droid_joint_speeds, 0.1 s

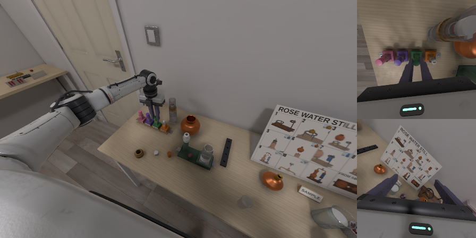R joints -26 34 76 132 -100 87 -43, 335 -514 1056, 83 1 -55, 28 -87 41, 128. L joints 68 36 -68 58 70 -88 -159, 585 330 826, 0 0 -100, 4 -100 0, 21. Torso joints 371. Base. Head 20 46. Camera 146 27 1341, 66 23 -72, 33 -94 0

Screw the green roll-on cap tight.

[0.00, -0.01, 0.01, 0.00, 0.01, 0.00, -0.01, 0.00, 0.00, 0.01, 0.00, 0.03, 0.00, 0.00, 0.01, 0.72, 0.000, 0.000, 0.000, 0.00, 0.00, 0.00]
